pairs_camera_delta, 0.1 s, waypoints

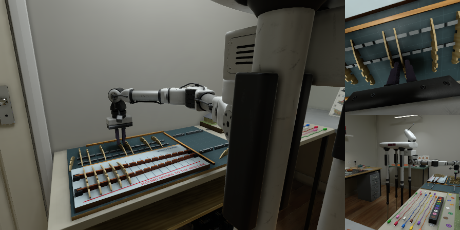R -249 127 895, 0 97 24, -86 12 -49, 16. Base. Camera 388, 0 -97 -24

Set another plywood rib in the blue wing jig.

position x=+0 y=+17 z=+4 rotation rx=+0.1 ry=-0.6 rz=-0.3 | base forward=+0 left=+0 turn_left=+0.0
